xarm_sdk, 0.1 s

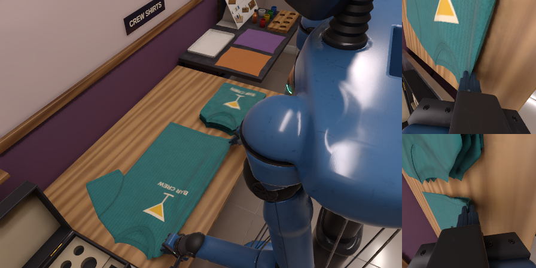R 387 -412 35, 64 -3 -77, -77 3 -64, 4. L 409 209 33, 64 -3 -77, -77 3 -64, 4. Base. Camera 30 598 1144, 33 -63 -70, -90 -44 -3
right.set_servo_cartesian([387.0, -412.1, 34.7, -140.1, -0.1, -92.5])
right.set_gripper_position(40)
left.set_servo_cartesian([408.9, 208.7, 33.2, -140.5, -0.2, -92.5])
left.set_gripper_position(40)
base.move(0.0, 0.0, 0.0)

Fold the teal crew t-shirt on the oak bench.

right.set_servo_cartesian([387.2, -412.2, 33.6, -140.8, 0.1, -92.5])
right.set_gripper_position(53)
left.set_servo_cartesian([408.0, 208.3, 32.0, -140.4, -0.1, -92.4])
left.set_gripper_position(0)
